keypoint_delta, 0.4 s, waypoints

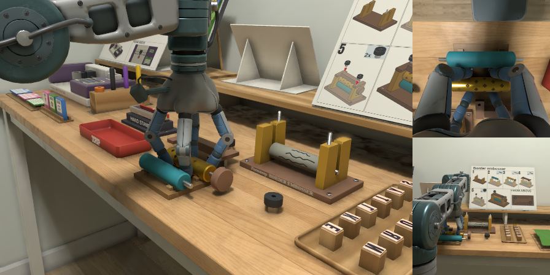R -29 250 616, 0 100 0, 9 0 100, 58, tips 0 -39 157, 39 0 157, 0 38 157, -38 0 157. Base. Camera 280, 0 32 95, 100 -1 0

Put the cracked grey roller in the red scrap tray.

R519443501500500493501500505t500497500i503500500m500503500r497500500 B500500500
